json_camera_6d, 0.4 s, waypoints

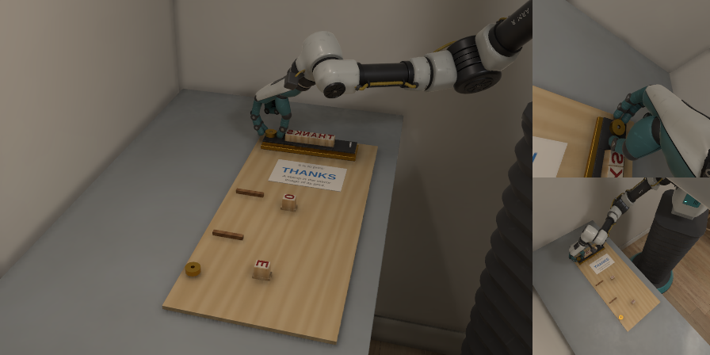R 12 -106 1317, -1 84 54, -88 -27 40, 28, tips 14 26 124, 24 68 126, 6 68 125, -10 42 63, -21 39 57. Base. Camera 654, 1 -85 -53
{"arm": {"position": [0.012, -0.106, 1.317], "rotation": [-0.477, 0.465, -0.745, -0.879, -0.266, 0.397], "gripper": 0.028, "thumb": [0.014, 0.026, 0.124], "index": [0.024, 0.068, 0.126], "middle": [0.006, 0.068, 0.125], "ring": [-0.010, 0.042, 0.063], "little": [-0.021, 0.039, 0.057]}, "base": [0.000, 0.000, 0.000]}

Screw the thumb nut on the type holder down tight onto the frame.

{"arm": {"position": [0.011, -0.105, 1.318], "rotation": [-0.483, 0.459, -0.745, -0.876, -0.267, 0.403], "gripper": 0.018, "thumb": [0.015, 0.031, 0.124], "index": [0.024, 0.062, 0.126], "middle": [0.006, 0.063, 0.125], "ring": [-0.010, 0.041, 0.066], "little": [-0.021, 0.039, 0.059]}, "base": [0.000, 0.000, 0.000]}
